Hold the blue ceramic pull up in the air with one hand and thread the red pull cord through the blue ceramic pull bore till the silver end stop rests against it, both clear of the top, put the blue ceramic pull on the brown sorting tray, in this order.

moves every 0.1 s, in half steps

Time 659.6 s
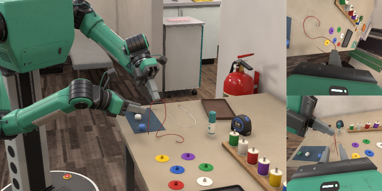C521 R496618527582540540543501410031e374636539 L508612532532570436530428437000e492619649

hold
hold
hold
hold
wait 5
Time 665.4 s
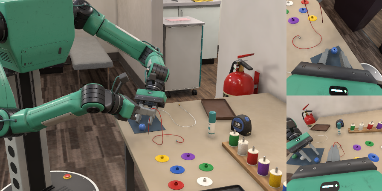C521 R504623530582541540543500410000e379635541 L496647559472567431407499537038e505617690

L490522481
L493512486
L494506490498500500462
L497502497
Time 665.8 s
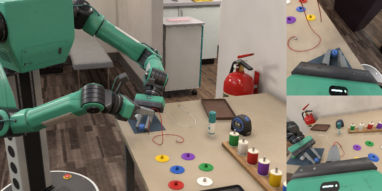C521 R504623530582541540543500410000e379635541 L495649556472566430407500537024e504619687

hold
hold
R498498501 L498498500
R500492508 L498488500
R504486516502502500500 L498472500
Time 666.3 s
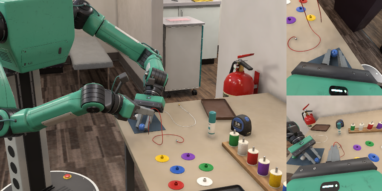C521 R504623530582541540543500410000e379635541 L495649556472566430407500537024e504619687

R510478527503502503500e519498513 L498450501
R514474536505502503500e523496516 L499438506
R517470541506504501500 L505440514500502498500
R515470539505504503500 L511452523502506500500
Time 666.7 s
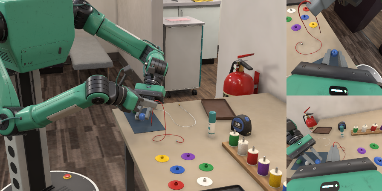C521 R507618537583541539541504409000e383635544 L495638557473566430407500537025e507614688

R515472541505502503500 L515466532500510500500
R515470541506502501500 L521474538500512500500
R515470541506502501500 L523478541500512500500
R515470541505502503500 L523478541500510500500
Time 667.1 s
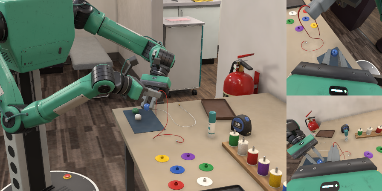C521 R511612545582541539539509409000e387633546 L500632565467567433410500544024e509611693

R515470541505504503500 L518480529500510500500
R515470539506504501500e528494519 L513486514500508500500
R514470536506502501500 L506492491
R512474534506502501500 L502494474
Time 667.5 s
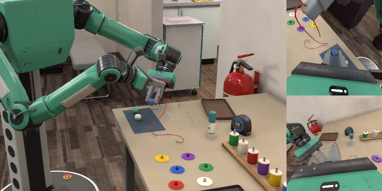C521 R515606554582541539537514408000e392632549 L504629568464566435413500549024e510609694

R508480525504502501500 L497496470
R502488515 L497498479
hold
L497498497
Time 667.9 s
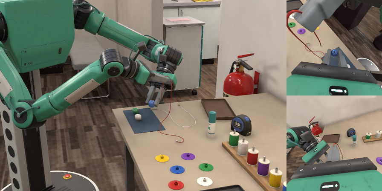C521 R517603558583540539536515408000e395631551 L504629563464566435413500549024e510609690

R498498501
hold
hold
hold
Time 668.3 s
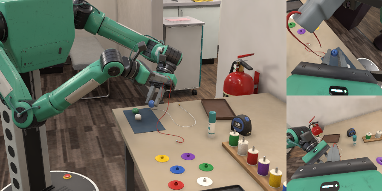C521 R517604558583540539536515408000e395631551 L504629563464566435413500549024e510609690

R496498499
R495498497
hold
hold
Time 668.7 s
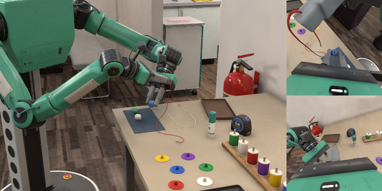C521 R517604557583540539536515408000e394631550 L504629563464566435413500549024e510609690

hold
hold
hold
hold
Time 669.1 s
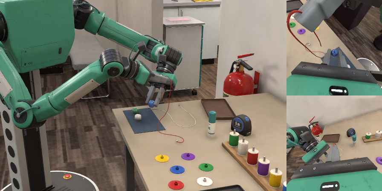C521 R517604557583540539536515408000e394631550 L504629563464566435413500549024e510609690

hold
hold
R488496507
R477494517 L498498501498500501500
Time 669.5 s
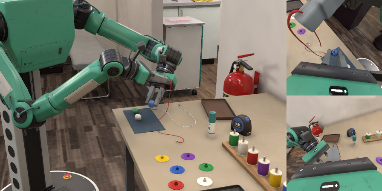C521 R516603558583540539536515408000e394632551 L504629563464566435413500549024e510609690

R470496523 L496498501495500503500
R469498525 L496498499495500505500
R475500519502500500500
R485502509 L498496500497500503500
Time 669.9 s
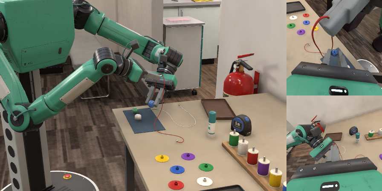C521 R511603563583540539536516408000e390635551 L504629563462563433413499549024e509611691

hold
hold
R498496501
hold
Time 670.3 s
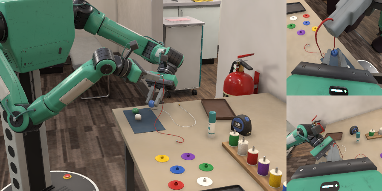C521 R510604563582540540536516408000e390635552 L504629563461562432413499549024e509611691

hold
hold
hold
hold
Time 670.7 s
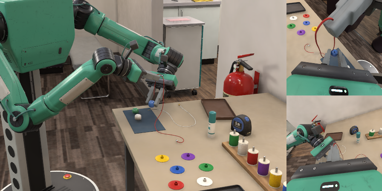C521 R510604563582540540536516408000e390635552 L504629563461562432413499549024e509611691

hold
hold
hold
R494502501e501502506
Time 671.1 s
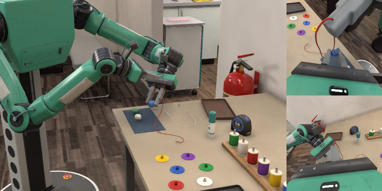C521 R510604563582540540536516408000e390635552 L504629563461562432413499549024e509611691

R492508500e498506508
R489510501
R489512501
R490510500
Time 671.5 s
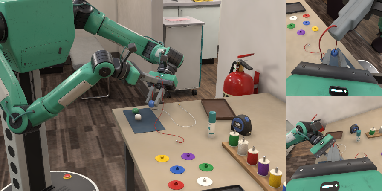C521 R509606563582540540536516408000e389637553 L504629563461562432413499549024e509611691

R492508498
R494508499
R494508499
R494506499
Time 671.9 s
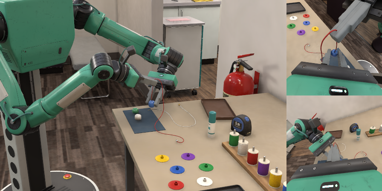C521 R508608563582540540536516408000e387638553 L504629563461562432413499549024e509611691

R494506499
R496508499
R496510501
R495510503
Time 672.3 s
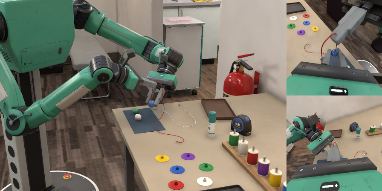C521 R508611563582540540536516408000e386639553 L504629563461562432413499549024e509611691

R497508503
hold
hold
R496498501
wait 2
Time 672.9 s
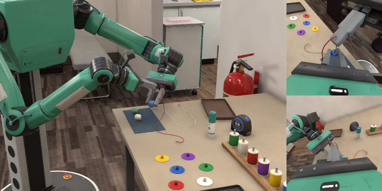C521 R508612563582540540536516408000e385640554 L504629563461562432413499549024e509611691

R498502500
R498506501
R500512502 L496498499500500502500
R500516502 L496498499499500504500
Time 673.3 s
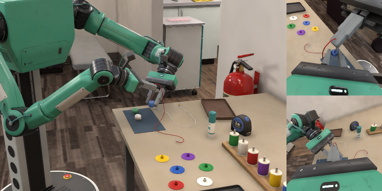C521 R508613564582541540536516408000e385640554 L504629563461562432413498549024e509611691

R500518502
R500516502 L498498501501500502500
R498516501 L496498501501500504500
R498516501
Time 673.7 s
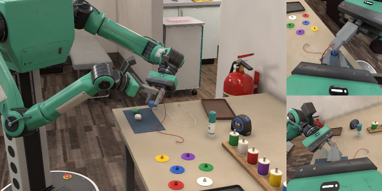C521 R508617564582541540536516408000e383642555 L503629563459561432413495549024e509611691

R498518501 L496498501499500504500
R498518501
R498514500e500504508 L498498500500502502500
R498508500500500500514e502502509
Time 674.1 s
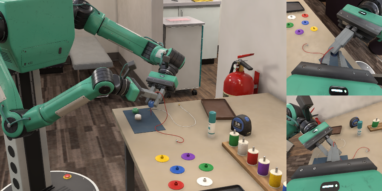C521 R508622564582541540536516408000e382643556 L503629563457560432413494549024e508612690

hold
hold
hold
R496498499500500500506
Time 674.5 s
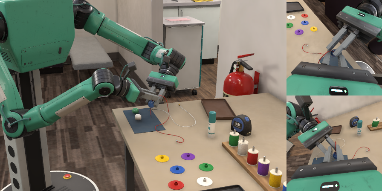C521 R508622564582541540536516408014e382643557 L503629563457560432413494550024e508612690

R489494495
R478490490498500500506 L498498501501498502500
R466490486495498503500 L498496501504488507500
R458498486490496506500 L498496500509476513500
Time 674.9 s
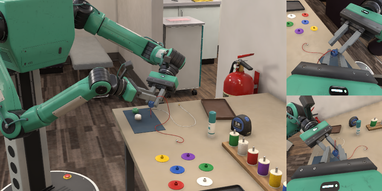C521 R505621562582542539536515408026e380643555 L504629563458560432412491546024e508612691

R459508484483494510500 L498498500516464520500
R460522486476492515500 L498498500518452529500
R462526487475490517500 L498498500517448531500
R466526487478490515503 L500498500517446533500
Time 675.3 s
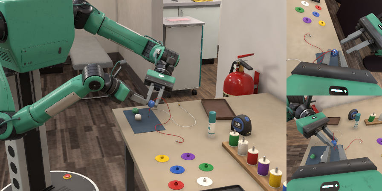C521 R496625559575555536540505409026e375641547 L504629563470562427406469514024e509611694

R480526491485494511500e495496488 L500498500514446534500
R492524498493496504500 L498498500512446536500
R500516502498498501500 L498498501508446535500
R500508502 L498496501506446534500
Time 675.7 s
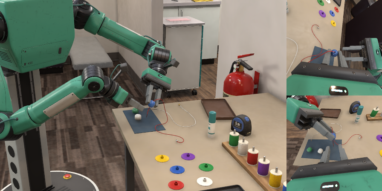C521 R494630558571562534543500410029e374641546 L504629563484562423420447474024e508612697

R498502501 L498498501505446536500
L498498500504446536500
L500498500501454531500
L498498500501466523500
